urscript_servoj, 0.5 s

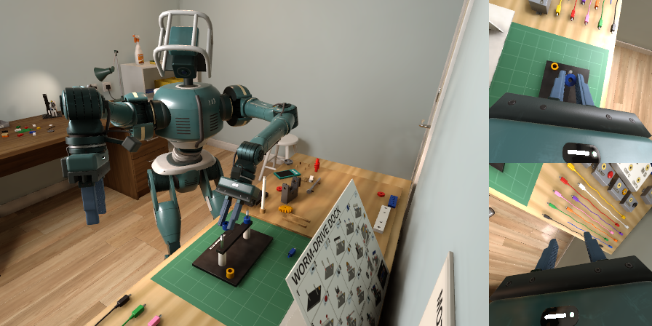R joints 118 33 -118 39 -71 87 -73, 638 -406 294, 26 -7 -96, 93 -25 27, 50. L joints 96 7 -100 67 -81 46 0, 598 -104 140, 32 -52 -79, -86 -52 -1, 20. Torso joints 333. Base. Camera 1201 -393 637, -79 45 -42, 48 88 3
servoj([2.0662, 0.5766, -2.0592, 0.6738, -1.2403, 1.5103, -1.2757]) # right
rq_move(139) # right
servoj([1.6691, 0.1299, -1.7486, 1.1724, -1.4220, 0.7957, -0.0009]) # left
rq_move(208) # left
set_torso([0.333])
set_base([0.000, 0.000, 0.0000])

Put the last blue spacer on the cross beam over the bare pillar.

servoj([1.6296, 0.0755, -1.7332, 1.0822, -1.4125, 0.7757, -0.0468]) # left
rq_move(255) # left
set_base([0.000, 0.000, 0.0003])
